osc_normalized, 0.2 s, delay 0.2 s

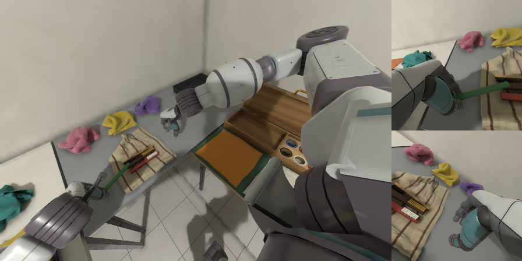R 589 -285 906, 1 0 -100, 100 1 1, 35, tips 22 30 153, 30 86 155, 6 86 154. L 565 97 858, 13 -24 -96, -89 -45 0, 11, tips 22 -41 154, 30 -72 155, 5 -73 155. Base. Head -45 48. Camera 185 -55 1409, 47 -47 -74, -71 -71 0

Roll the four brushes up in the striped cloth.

[0.000, 0.000, 0.000, 0.000, 0.000, 0.000, 0.41, 0.000, 0.000, 0.000, 0.000, 0.000, 0.000, 0.000, 0.000, 0.000, 0.036, -0.080, 0.026, -0.025, -0.006, -0.072, 1.00, 0.000, 0.000, 0.000, 0.000, 0.000, 0.000, 0.000, 0.000, 0.000, 0.000, 0.000, 0.000, 0.000, 0.000]
